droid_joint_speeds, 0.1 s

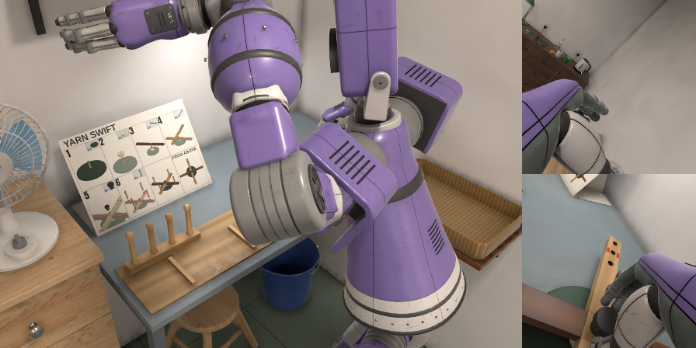R joints 26 49 24 57 69 -78 -66, 395 -576 98, -1 0 -100, 91 41 -1, 39, tips 15 19 124, 24 74 126, 7 74 125, -10 40 66. L joints 42 124 32 119 80 -88 148, 333 359 786, 98 -7 -20, -6 -100 6, 96, tips 15 12 123, 21 -106 124, 4 -106 125, -13 -107 122. Torso joints 512. Base. Camera -284 824 1014, 47 -67 -57, -82 -58 0

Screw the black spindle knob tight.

[0.02, 0.01, 0.00, -0.02, 0.01, -0.01, -0.05, 0.69, 0.000, 0.000, 0.000, 0.000, 0.000, 0.000, 0.000, 0.000, 0.000, 0.000, 0.000, 0.000, 0.01, 0.00, 0.00, 0.00, 0.00, 0.00, 0.00, 0.00, 0.000, 0.000, 0.000, 0.000, 0.000, 0.000, 0.000, 0.000, 0.000, 0.000, 0.000, 0.000, 0.000, 0.000, 0.000, 0.00]
